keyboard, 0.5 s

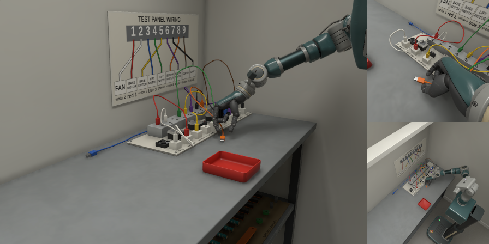R 146 359 1166, -7 91 -41, -98 2 21, 16, tips 15 25 124, 15 69 125, 7 43 74, -10 40 66, -21 39 59. Base. Camera 399, 0 28 96, 100 -1 0

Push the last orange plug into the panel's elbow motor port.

> a5 f27 s7 k8 q1 j2 x1
